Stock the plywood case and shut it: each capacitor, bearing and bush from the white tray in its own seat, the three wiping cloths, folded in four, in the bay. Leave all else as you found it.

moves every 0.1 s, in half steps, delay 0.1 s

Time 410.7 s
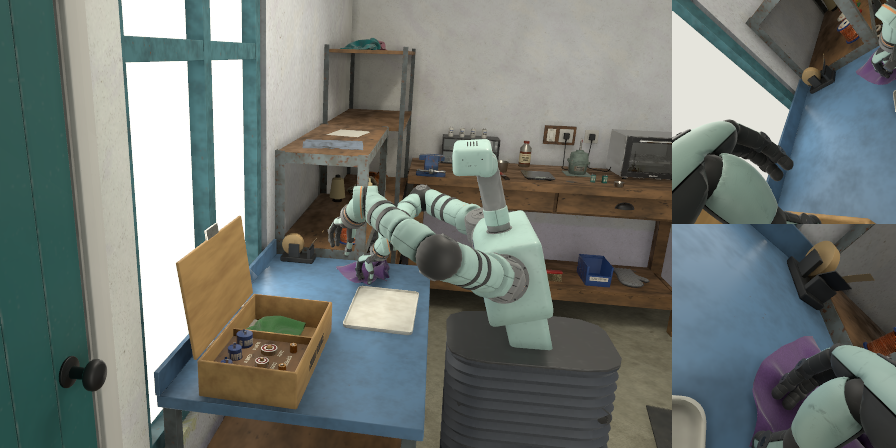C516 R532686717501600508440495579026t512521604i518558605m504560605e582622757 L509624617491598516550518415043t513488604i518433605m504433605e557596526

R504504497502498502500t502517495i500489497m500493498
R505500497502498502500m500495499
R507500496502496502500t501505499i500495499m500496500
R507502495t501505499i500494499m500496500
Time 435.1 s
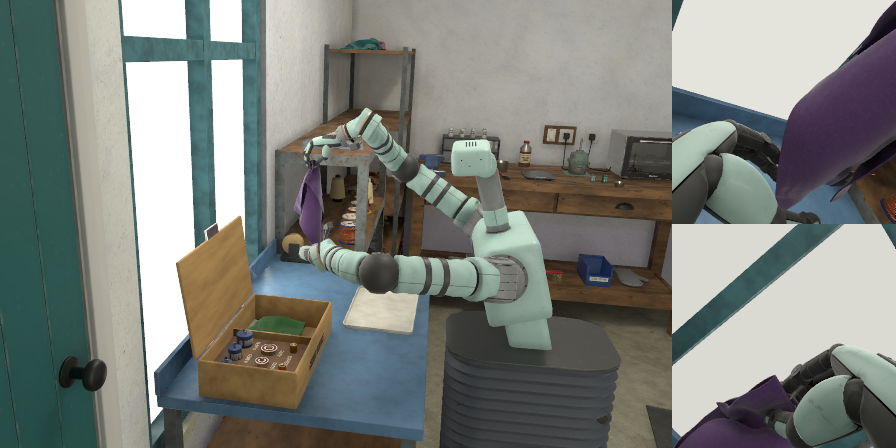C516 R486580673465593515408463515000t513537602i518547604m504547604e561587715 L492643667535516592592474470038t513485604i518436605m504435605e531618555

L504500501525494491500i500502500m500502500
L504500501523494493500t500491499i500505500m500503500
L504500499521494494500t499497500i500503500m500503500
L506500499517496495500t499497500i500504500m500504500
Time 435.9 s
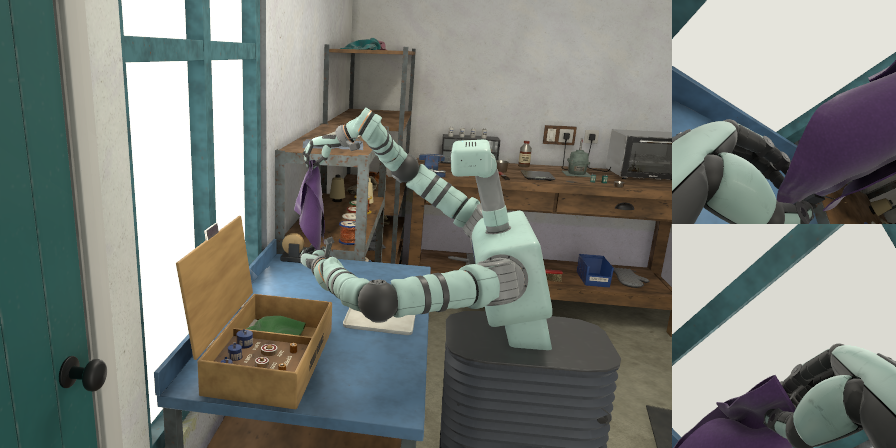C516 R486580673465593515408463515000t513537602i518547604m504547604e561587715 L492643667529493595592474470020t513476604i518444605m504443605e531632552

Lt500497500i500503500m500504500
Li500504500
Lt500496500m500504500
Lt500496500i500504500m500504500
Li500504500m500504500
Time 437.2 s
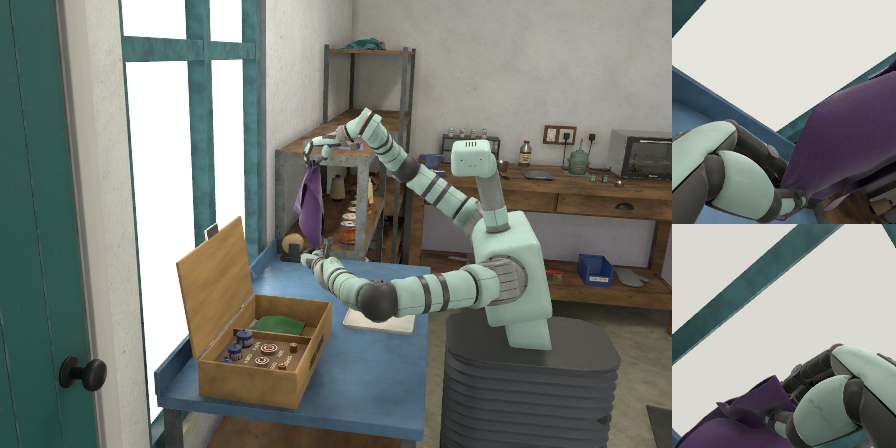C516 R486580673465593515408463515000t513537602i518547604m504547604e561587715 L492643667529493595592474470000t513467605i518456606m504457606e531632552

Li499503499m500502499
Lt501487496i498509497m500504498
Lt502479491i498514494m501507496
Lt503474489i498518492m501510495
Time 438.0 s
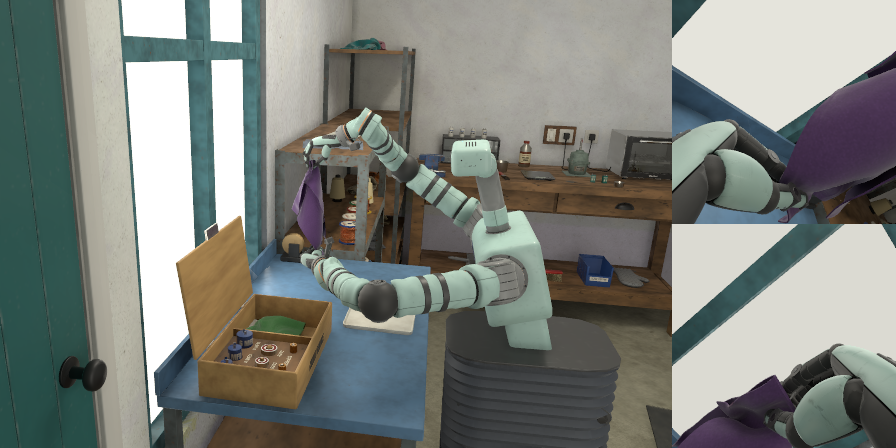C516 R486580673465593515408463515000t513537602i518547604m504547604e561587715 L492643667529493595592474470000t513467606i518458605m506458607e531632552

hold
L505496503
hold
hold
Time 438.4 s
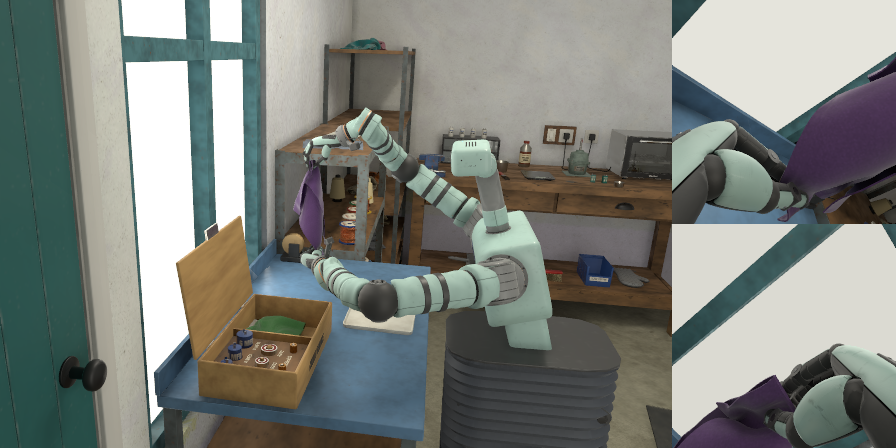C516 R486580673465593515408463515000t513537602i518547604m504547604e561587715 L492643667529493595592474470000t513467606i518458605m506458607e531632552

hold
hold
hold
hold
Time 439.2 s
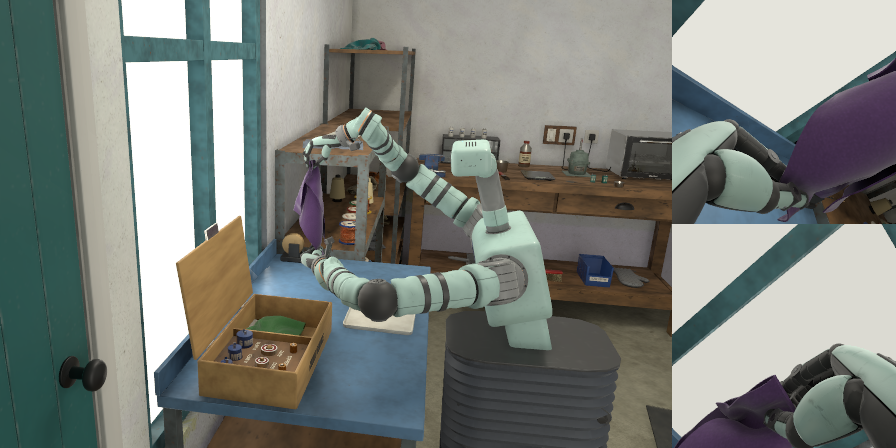C516 R486580673465593515408463515000t513537602i518547604m504547604e561587715 L492643667529493595592474470000t513467606i518458605m506458607e531631552

R507496515496498499500 L502488487491500506500
R508498519494498499500 L499486486489500506500
R506500521494498499500 L499484486487500509500
R507500523492496500500 L498484482487500509500
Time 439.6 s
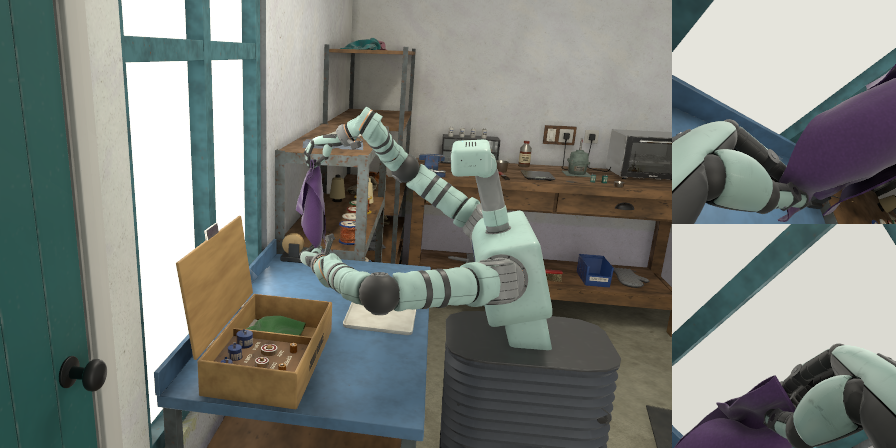C516 R487581676465593511408464515000t513537602i518547604m504547604e562589719 L492641664529500596593476472000t513467606i518458605m506458607e532623550

R509500523492496500500 L498482480485498509500
R509502525491496498500 L498478478484498511500
R509502525491496498500 L498474478484500511500
R509504525489496498500 L498474480482500512500
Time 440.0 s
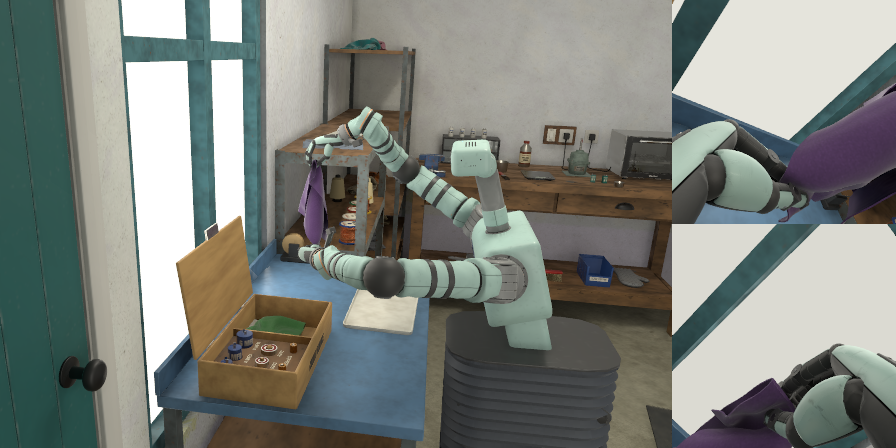C516 R488582681466594504407466514000t513537602i518547604m504547604e563591725 L490638660528513595595480475000t513467606i518458605m506458607e534613548

R507508525489496498500 L498472478480498512500
R507508527489496498500 L498470480480498514500
R510508529489496498500 L498468480480500514500
R509510525489494498500 L498466480478500514500
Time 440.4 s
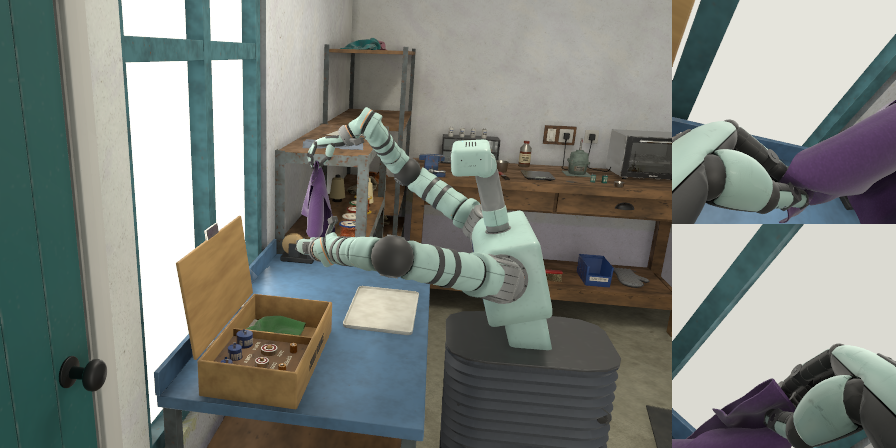C516 R489584687467594495406468514000t513537602i518547604m504547604e565594732 L489633655525529592597486478000t513467606i518458605m506458607e539600547

R509512525487494498500 L498464478478498514500
R507514525487494496500 L498462480478498514500
R509516523487494496500 L498460482476500515500e523450512
R508518521487494498500 L499458484476500515500e523452514
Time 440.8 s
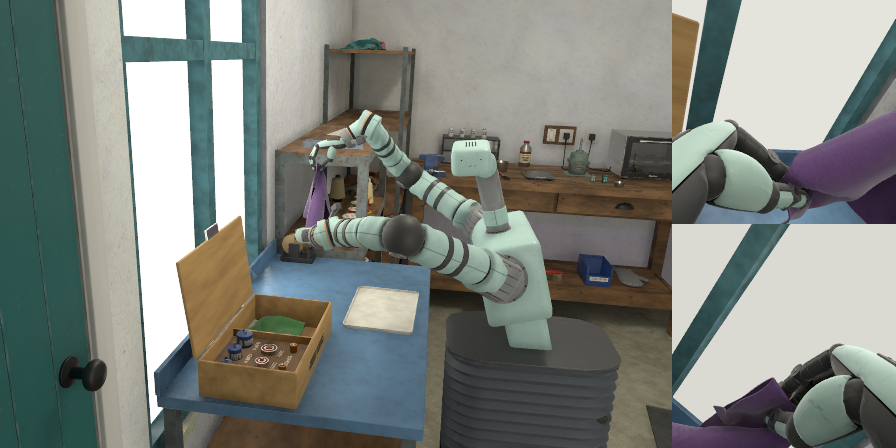C516 R490587692470594485405472512000t513537602i518547604m504547604e568599738 L488626650520546586598493481000t513467606i518458605m506458607e544588548

R508518521487494498500 L499456486476498515500e521460514
R506520519487494496500 L499456486475498517500
R505520517487494496500 L499454486475498517500
R505520513487494498500 L500454488476498515500
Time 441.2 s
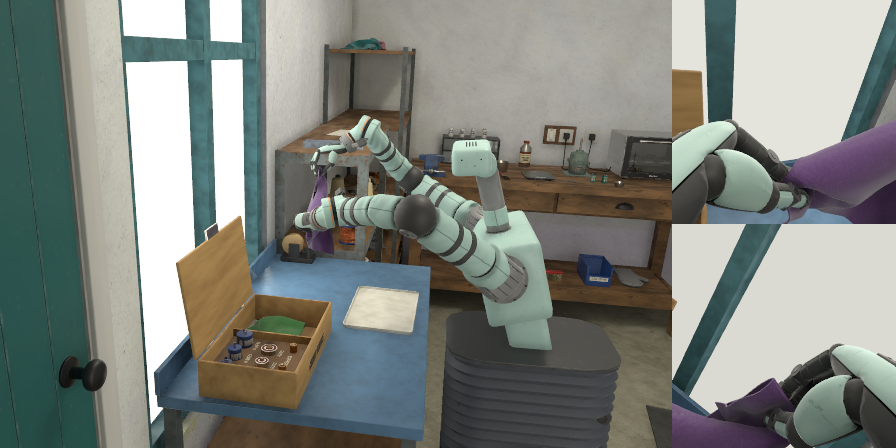C516 R492592696473593475404474511000t513537602i518547604m504547604e570604744 L487618646513563576598501482000t513467606i518458605m506458607e550579551

R507522513487494498500 L500454492476498515500
R506524511487494496500 L501454496475498517500e510480518
R504524509487494496500 L499452496477498517500e503488516
R503524505485494499500 L500452498477500517500e501492516
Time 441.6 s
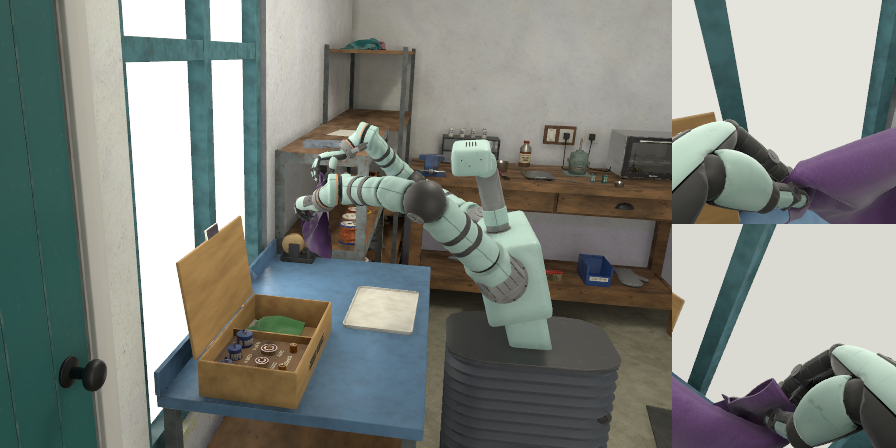C516 R492598698476590464403477509000t513537602i518547604m504547604e573610748 L486609644504577563598510483000t513467606i518458605m506458607e554573554

R505524503485494499500 L502454500477500517500e500492520
R505524503487494496500 L502454502476498515500e496494523
R504522501487494496500 L503452504476498515500e497490527
R504522499487496498500 L503456505477498517500
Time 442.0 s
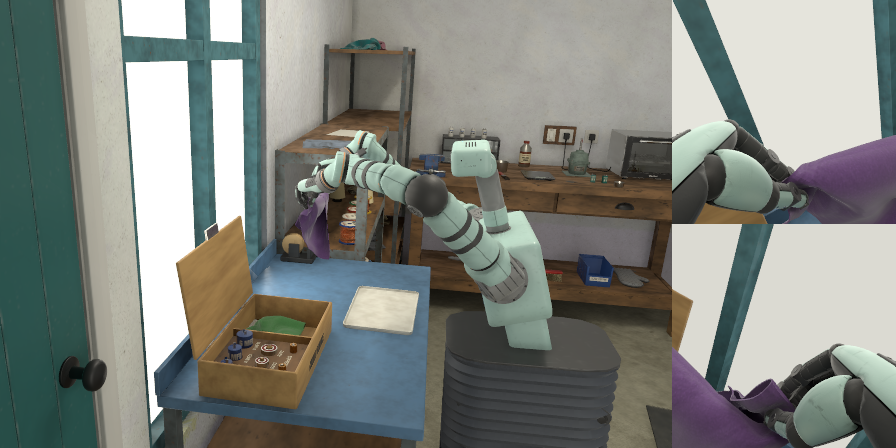C516 R493604699479586454402480506000t513537602i518547604m504547604e575615751 L485599644494587549597518481000t513467606i518458605m506458607e554571558

R504524497489496498500 L503456505479498516500
R503522495489494498500 L504458507478500514500e498492533
R501520494487494498500 L502460510478500514500e490500533
R500520492487494498500 L502462510480498514500e490502533
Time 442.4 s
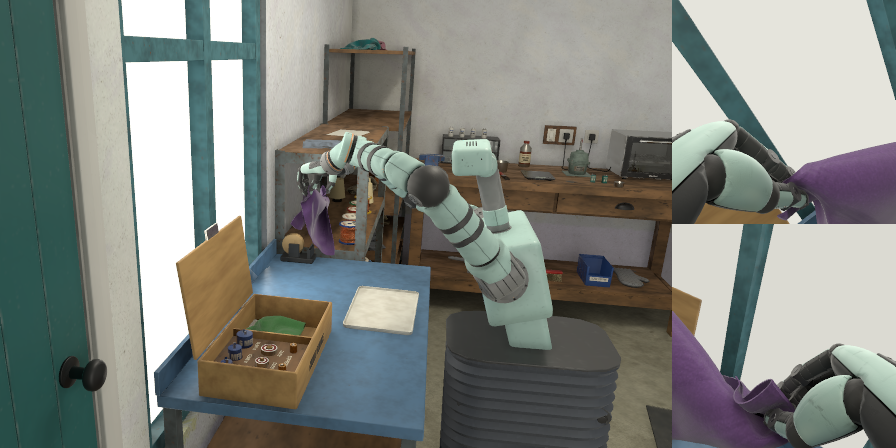C516 R493609699482582446402482505000t513537602i518547604m504547604e576620753 L485591645483593533594525478000t513467606i518458605m506458607e555568564

R502520489489494498500 L502462512482498514500e494498534
R502518487489496498500 L504464511482498514500
R502516487489496498500 L504466511482498512500
R502514487491496498500 L505468513484500511500e493502538
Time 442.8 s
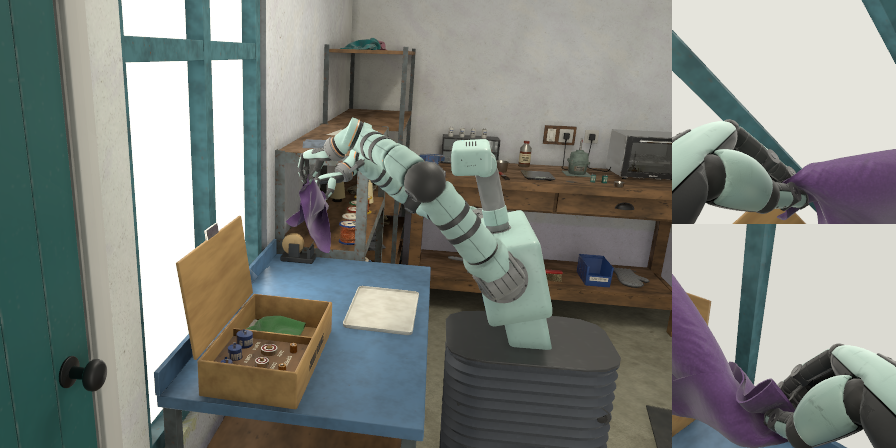C516 R493614696486577438401484502000t513537602i518547604m504547604e577625754 L484583648473595519592531475000t513467606i518458605m506458607e556566572

R500514488492496500500 L505470513484500511500e491506535
R500512488492496500500 L502474512486500511500
R502510487491496498500 L502474512488500511500
R501508485494496499500 L506476511487498509500
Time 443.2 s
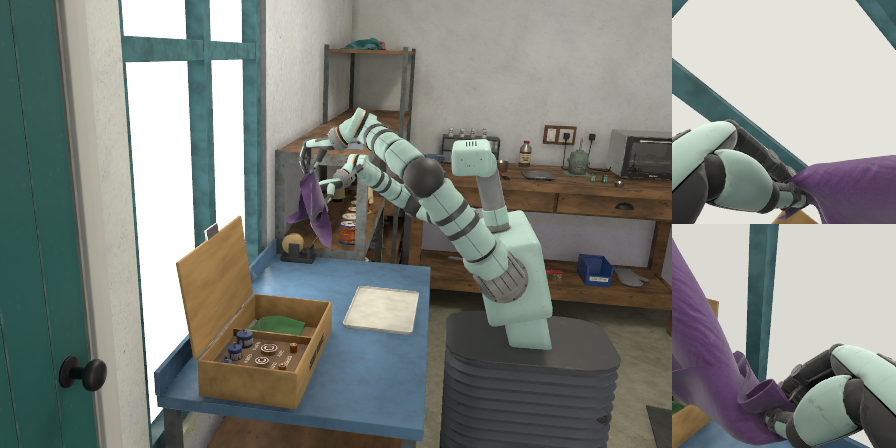C516 R493617694489573433401485500000t513537602i518547604m504547604e576628754 L484578651466594508589535471000t513467606i518458605m506458607e556566578

R501506485496498499500 L506480511489498508500
R502506487496498499500 L504484509491500508500
R500504492496498499500t501511495i499492497m500497499 L503486504493500505500
R501500494t501510496i499493497m500498499
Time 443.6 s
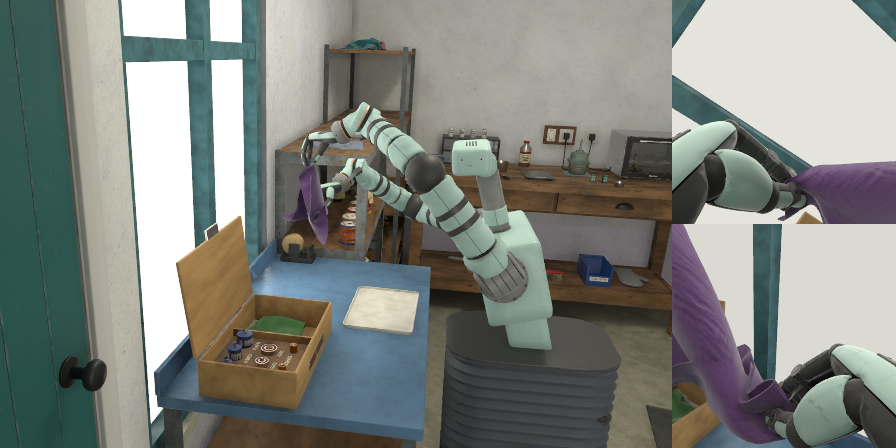C516 R493619691491570430401486499000t513537602i518547604m504547604e576630753 L485574653461592500588537469000t513467606i518458605m506458607e557565583

Rt501508497i499494498
Rt500502499i499497499m500501500 L504496497
R504496499t500492502i500504501m500505501
R503494504t499488502i500506501m500506501
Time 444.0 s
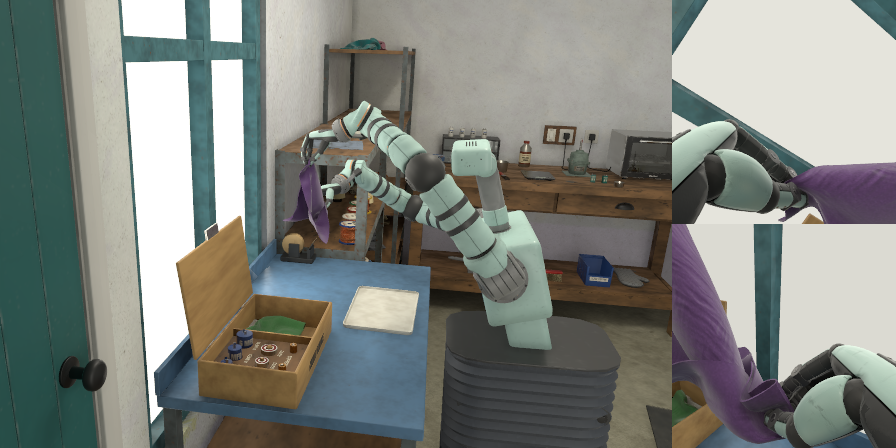C516 R493619691491570429401486499000t513536602i518548604m504548604e576630753 L485573653461592499588537469000t513467606i518458605m506458607e557565584

R504490507t499487502i500507501m500506501
R508486511t499489501i500507501m500506501
R512484518t500495500i500504500m500503500
R514482528t500494500i500506500m500506500
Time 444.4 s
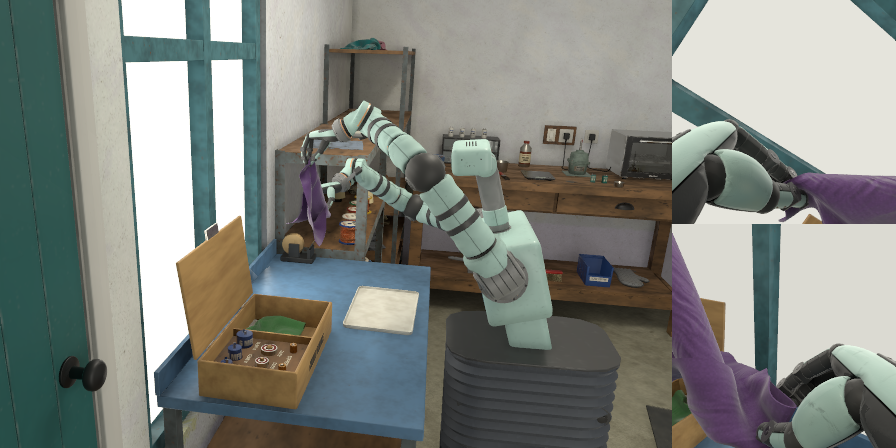C516 R493618694491570429401486499020t512523605i518556606m504555605e577629754 L485573654461592499588537469000t513467606i518458605m506458607e557565584

R515482536t500497500i500503500m500503500
R519484543t500494500i500506500m500507500
R519486543t500497500i500503500m500503500
R516488542t500494500i500506500m500506500
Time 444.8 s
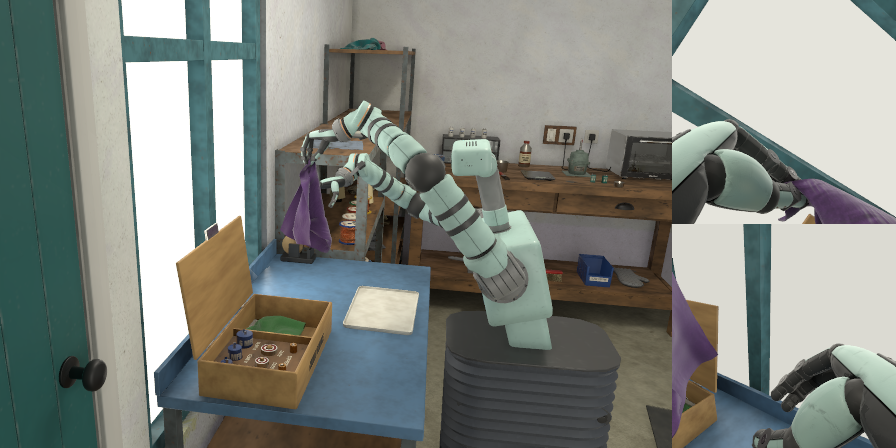C516 R497615703491570429401486499030t512518604i518561606m504561605e582628758 L485573654461592499587537469000t513467606i518458605m506458607e557565584

R516492538
R514496528
R509496516
hold
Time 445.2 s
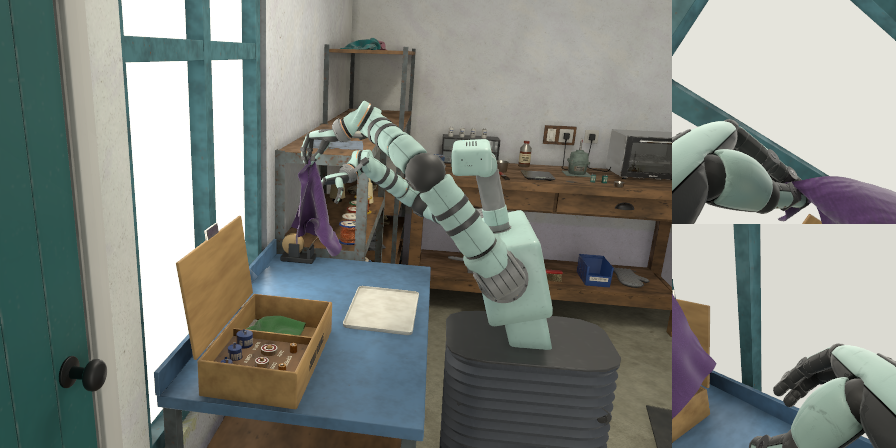C516 R499614710491570429401486499039t512514604i518565606m504565605e586628760 L485573654461592499588537469000t513467606i518458605m506458607e557565584

hold
hold
hold
hold
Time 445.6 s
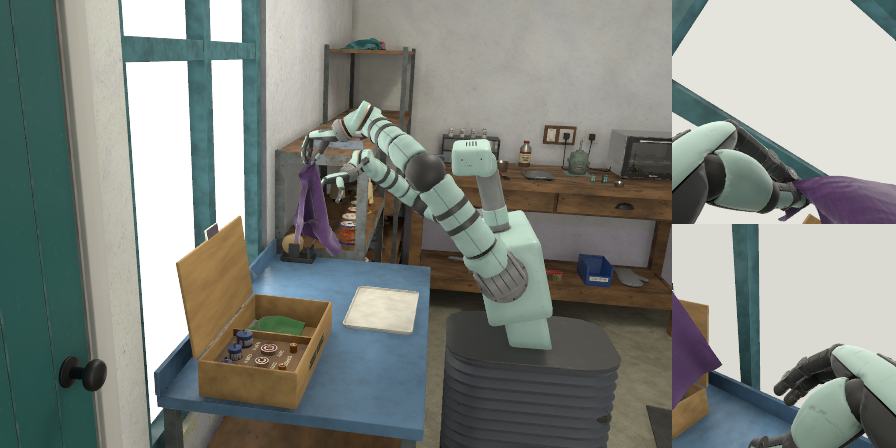C516 R499614711491570429401486499040t512513604i518566606m504566605e586628760 L485573654461592499588537469000t513467606i518458605m506458607e557565584

R501496496 L501498494
R501496494
L501498494
hold
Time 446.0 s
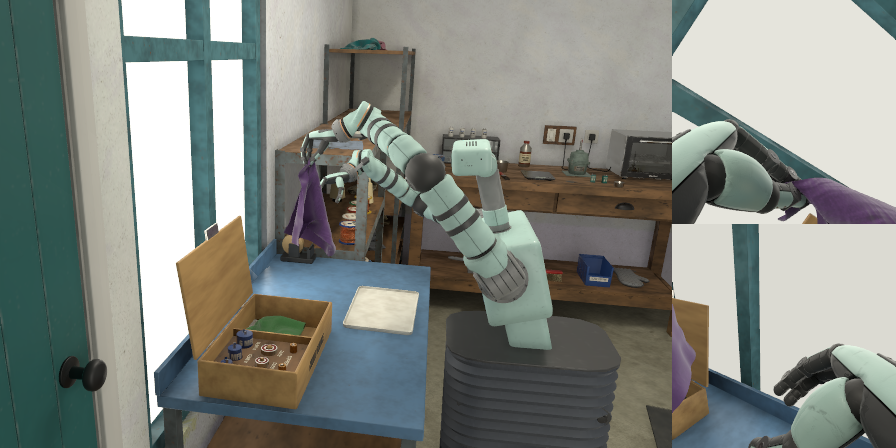C516 R499614710491570429401486499040t512513604i518566606m504566605e585628759 L485574653461592499587537469000t513467606i518458605m506458607e557565583

hold
hold
hold
hold
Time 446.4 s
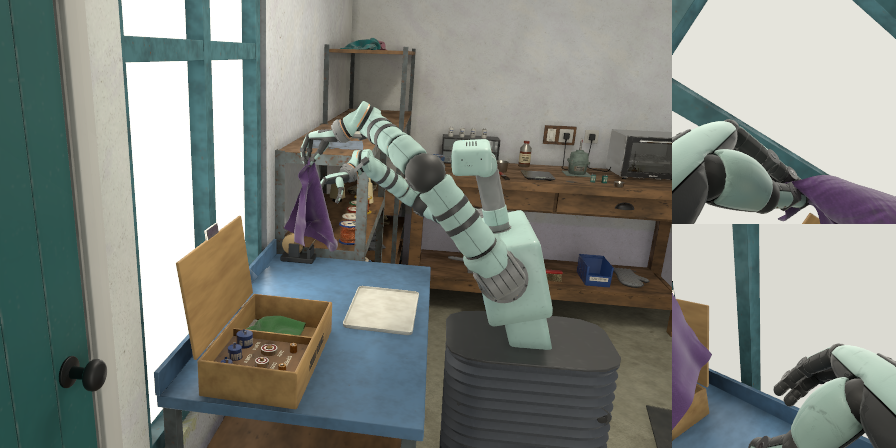C516 R499614710491570429401486499040t512513604i518566606m504566605e585628759 L484574653461592499588537469000t513467606i518458605m506458607e557565583

hold
hold
hold
hold
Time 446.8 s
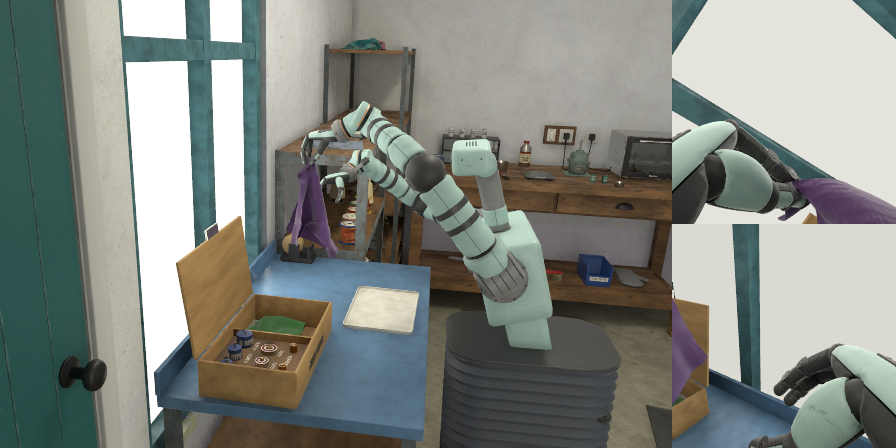C516 R499614710491570429401486499040t512513604i518566606m504566605e585628759 L484574653461592499588537469000t513467606i518458605m506458607e557565583

hold
hold
hold
hold
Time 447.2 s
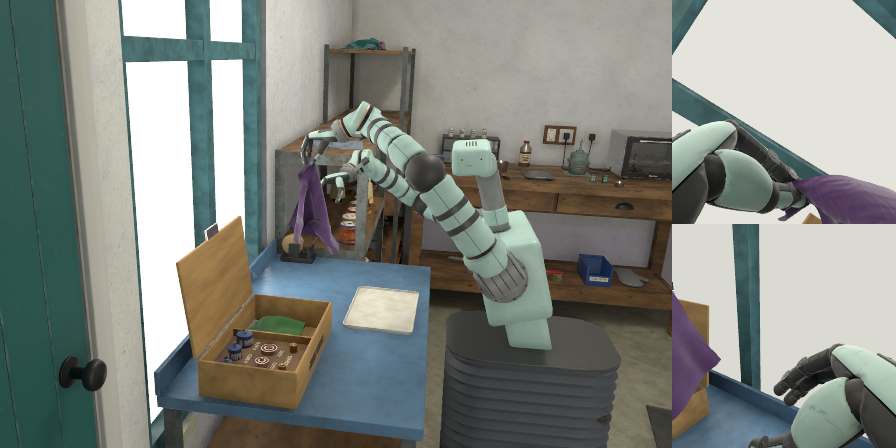C516 R499614710491570429401486499040t512513604i518566606m504566605e585628759 L484574653461592499588537469000t513467606i518458605m506458607e557565583

hold
hold
hold
hold
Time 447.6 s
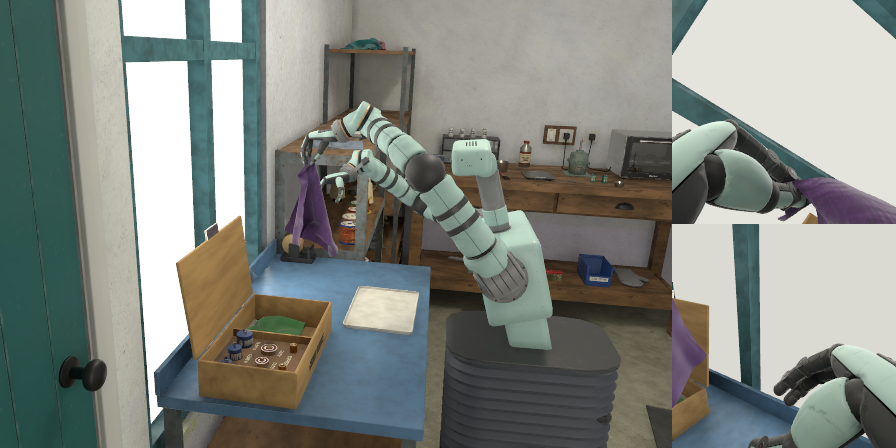C516 R499614710491570429401486499040t512513604i518566606m504566605e585628759 L484574653461592499588537469000t513467606i518458605m506458607e557565583

hold
hold
hold
hold
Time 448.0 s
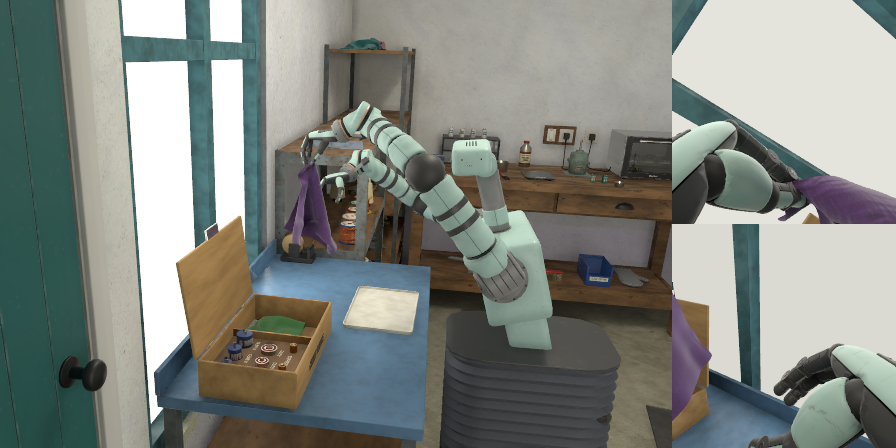C516 R499614710491570429401486499040t512513604i518566606m504566605e585628759 L484574653461592499588537469000t513467606i518458605m506458607e557565583

hold
hold
hold
hold
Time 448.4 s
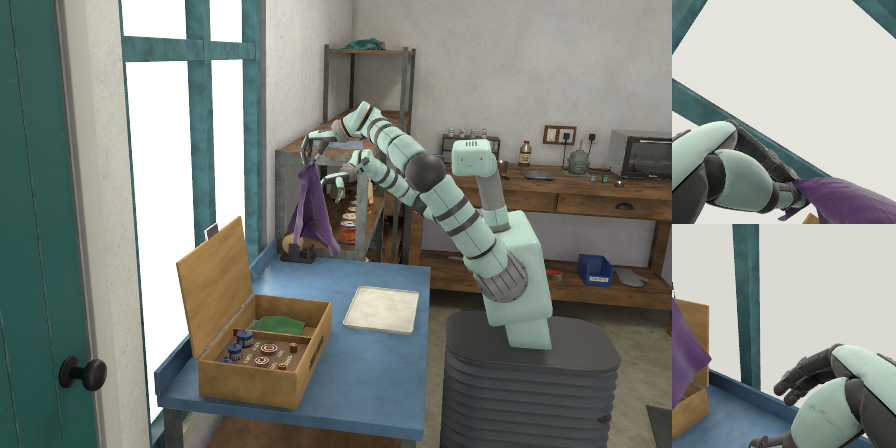C516 R499614710491570429401486499040t512513604i518566606m504566605e585628759 L484574653461592499588537469000t513467606i518458605m506458607e557565583

hold
hold
hold
hold
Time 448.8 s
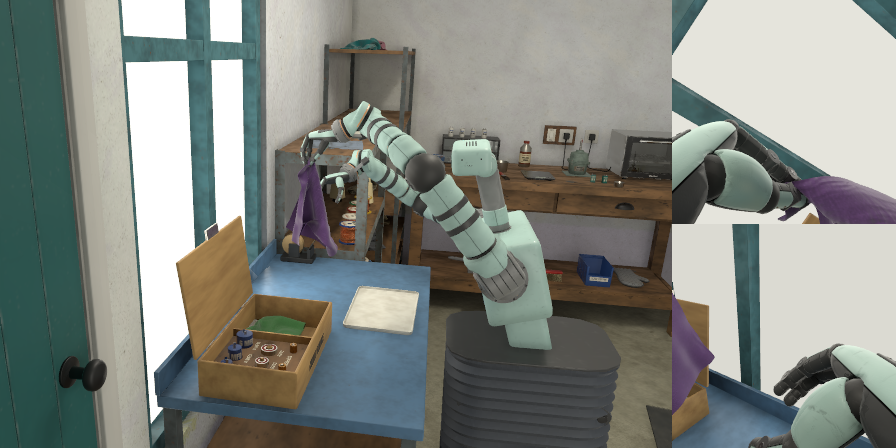C516 R499614710491570429401486499040t512513604i518566606m504566605e585628759 L484574653461592499588537469000t513467606i518458605m506458607e557565583

hold
hold
hold
hold
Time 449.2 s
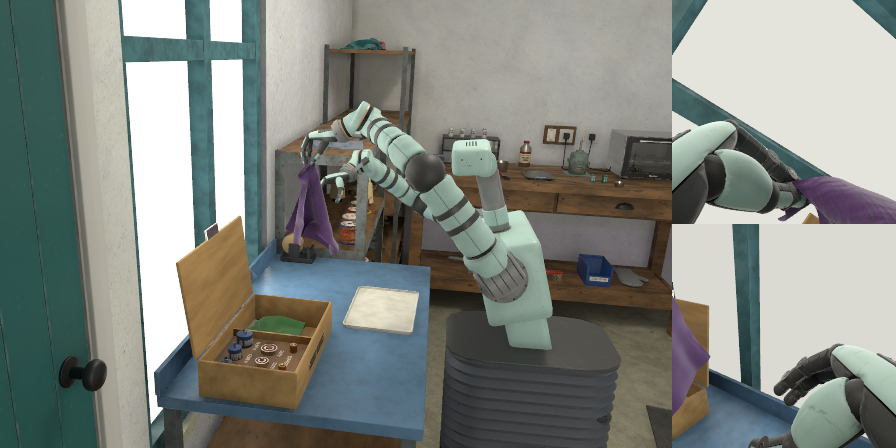C516 R499614710491570429401486499040t512513604i518566606m504566605e585628759 L484574653461592499588537469000t513467606i518458605m506458607e557565583

hold
hold
hold
hold
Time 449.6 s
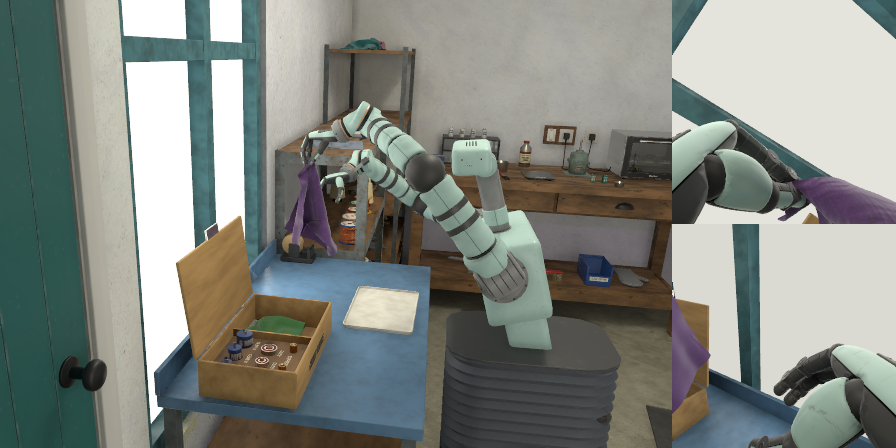C516 R499614710491570429401486499040t512513604i518566606m504566605e585628759 L484574653461592499588537469000t513467606i518458605m506458607e557565583

hold
hold
hold
hold
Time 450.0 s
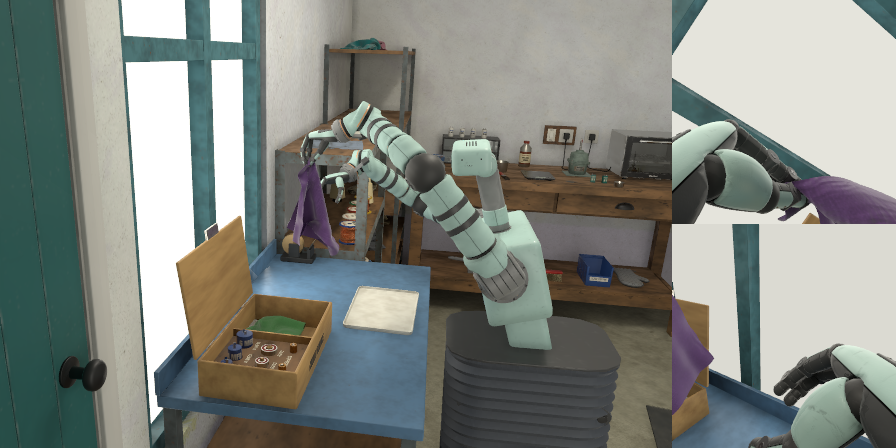C516 R499614710491570429401486499040t512513604i518566606m504566605e585628759 L484574653461592499588537469000t513467606i518458605m506458607e557565583

hold
hold
hold
hold
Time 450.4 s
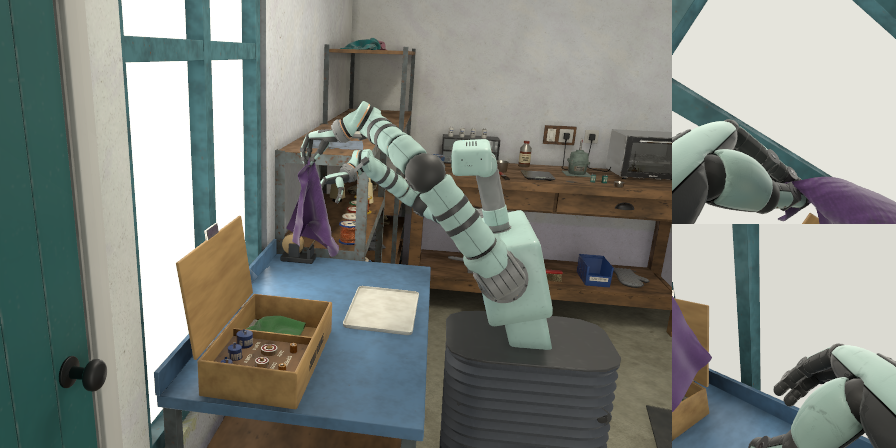C516 R499614710491570429401486499040t512513604i518566606m504566605e585628759 L484574653461592499588537469000t513467606i518458605m506458607e557565583

hold
hold
hold
hold
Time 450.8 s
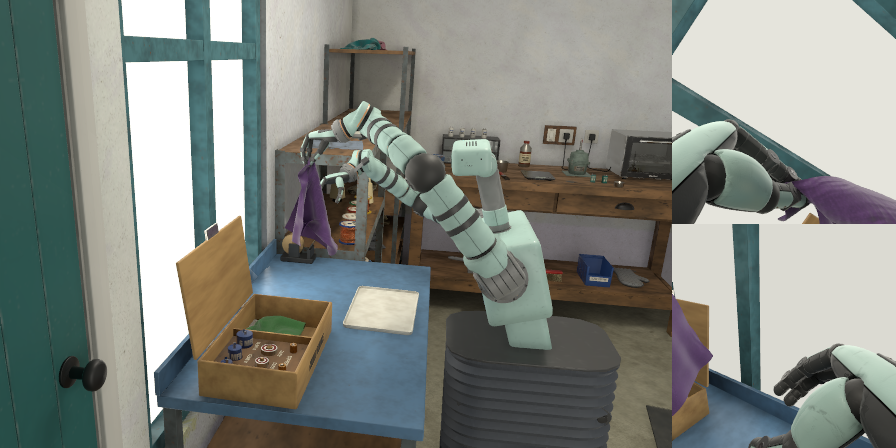C516 R499614710491570429401486499040t512513604i518566606m504566605e585628759 L484574653461592499588537469000t513467606i518458605m506458607e557565583

hold
hold
hold
hold
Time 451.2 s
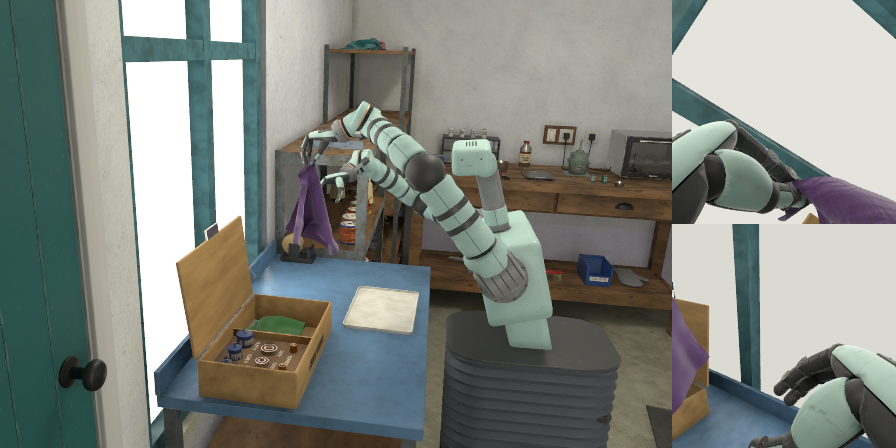C516 R499614710491570429401486499040t512513604i518566606m504566605e585628759 L484574653461592499588537469000t513467606i518458605m506458607e557565583

hold
hold
hold
hold
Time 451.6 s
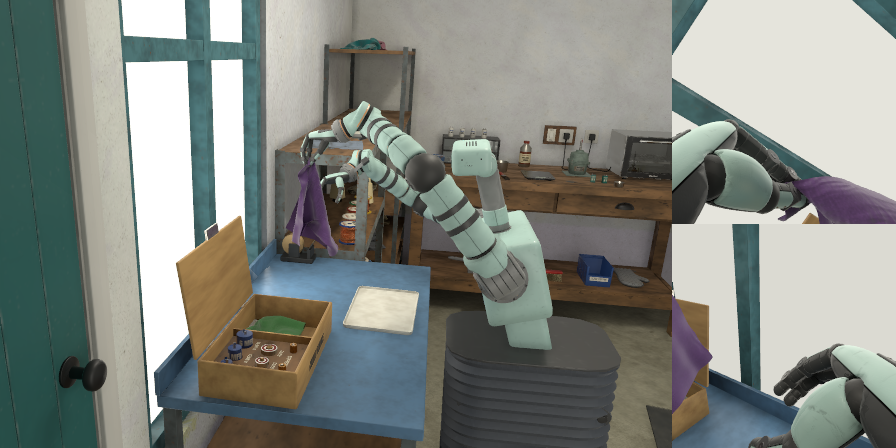C516 R499614710491570429401486499040t512513604i518566606m504566605e585628759 L484574653461592499588537469000t513467606i518458605m506458607e557565583

hold
hold
hold
hold
hold
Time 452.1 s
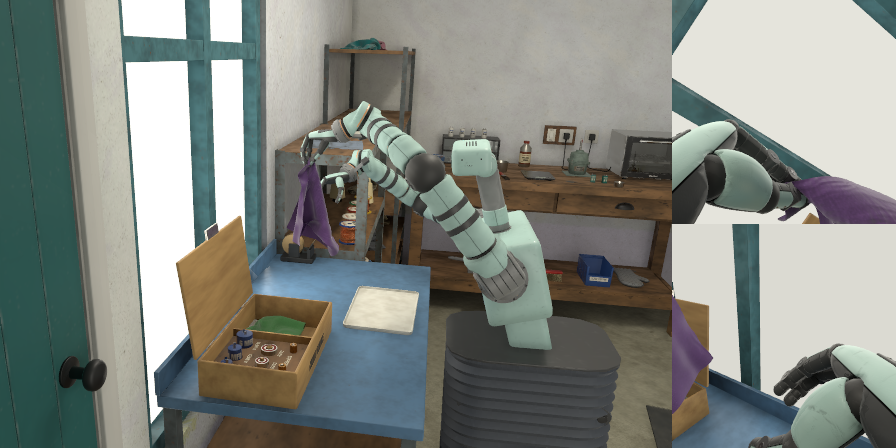C516 R499614710491570429401486499040t512513604i518566606m504566605e585628759 L484574653461592499588537469000t513467606i518458605m506458607e557565583

hold
hold
hold
hold
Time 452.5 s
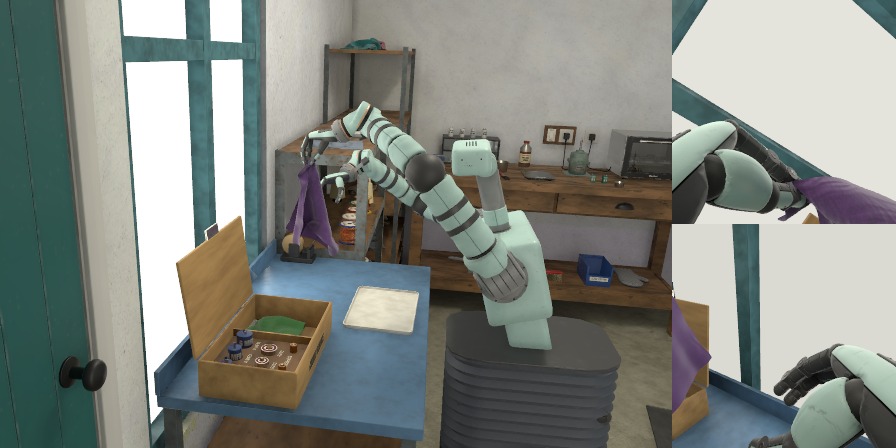C516 R499614710491570429401486499040t512513604i518566606m504566605e585628759 L484574653461592499588537469000t513467606i518458605m506458607e557565583

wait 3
R501496494500498500500 L503496495500504500500
R498496488498496498500 L505496495500510500500
R495498483498496498500 L505498493498516500500
R492498479496494499500 L505500493498518498500
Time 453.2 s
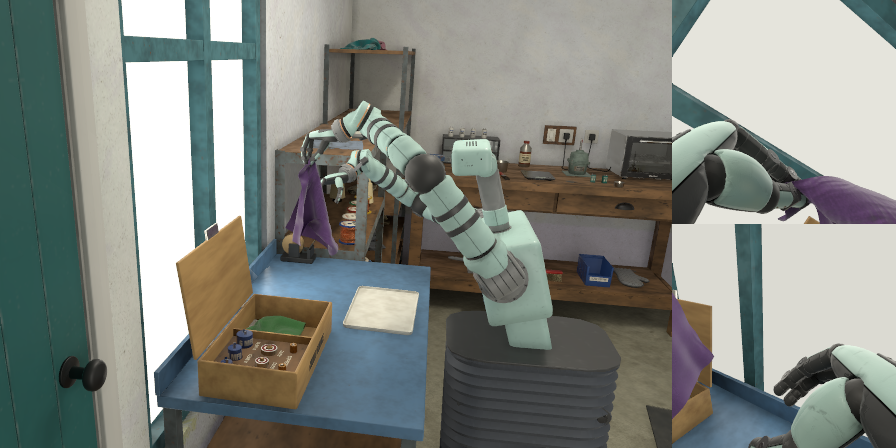C516 R498614709493569428401487497040t512513604i518566606m504566605e584628758 L485574653460592501585537463000t513467606i518459605m506458607e556566580

R491496477495492497500 L505498493500520498500
R492496479495494497500 L505498495500520500500
R492498479495494497500 L505498495500520500500
R492496479495494497500 L505498495500520498500
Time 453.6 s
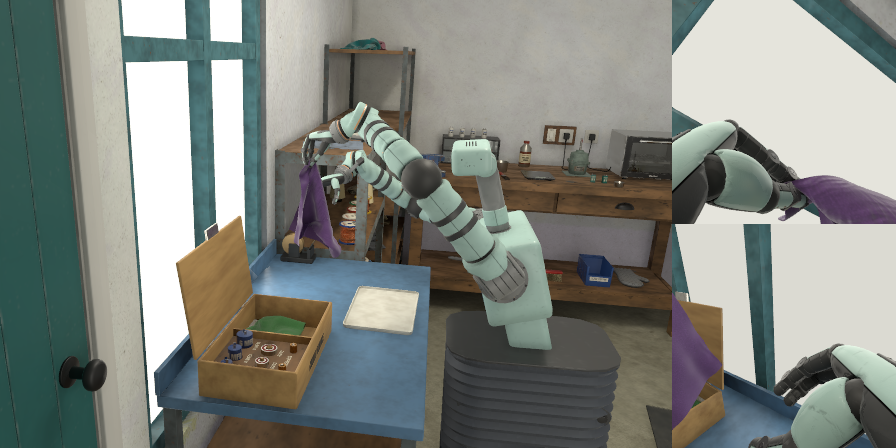C516 R496614704499567425401489492040t512513604i518566606m504566605e579629756 L485574652462592506579536450000t513467606i518459605m506458607e553568576

R494496479495492497500 L505500493500520498500
R492498479495492497500 L505498493500520498500
R492498479497494496500 L505498493500520498500
R492496479497494496500 L505500495500522500500
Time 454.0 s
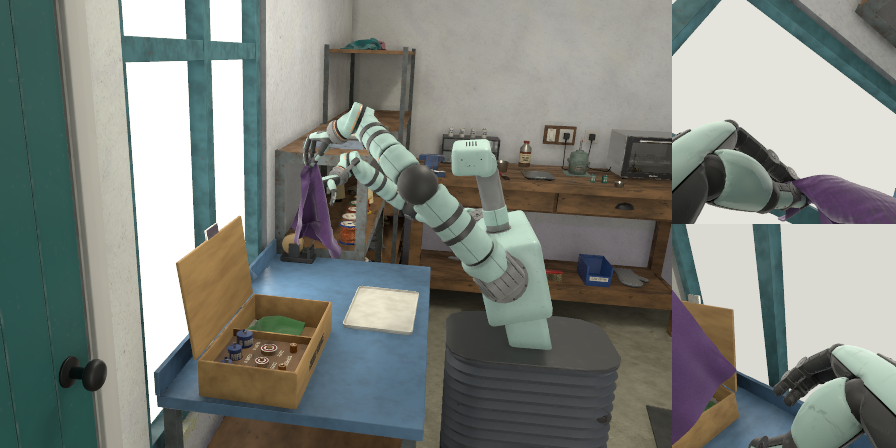C516 R494614700505564423401492487040t512513604i518566606m504566605e575629753 L486574652464593511571535439000t513467606i518459605m506458607e551571572

R492496479495494497500 L505498495500522500500
R492498479495494497500 L507498493500520498500
R494498479495492497500 L505500495500520498500
R494498479495492497500 L505498495500520500500
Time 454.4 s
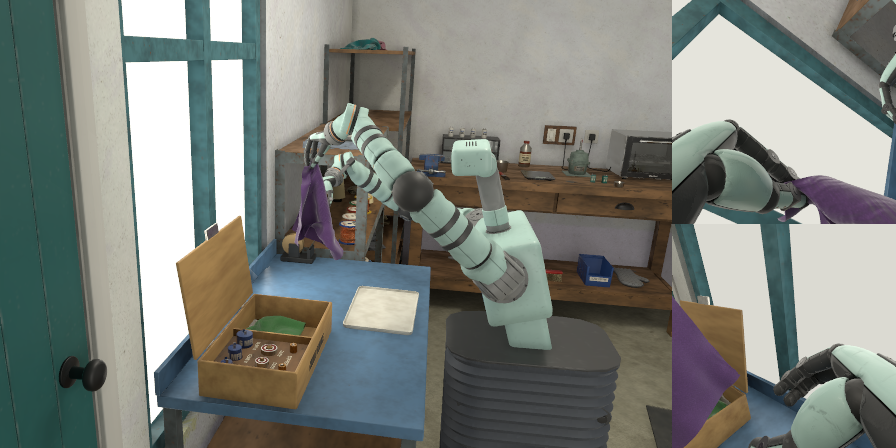C516 R492614696511561422402494482040t512513604i518566606m504566605e571629749 L487575651467593516560534428000t513467606i518459605m506458607e548574569

R492498479495494497500 L505498495500520500500
R492496479495494497500 L505498495498520498500
R492498479495494497500 L505498495498520498500
R492498481495494497500 L505498495500520500500e490512502
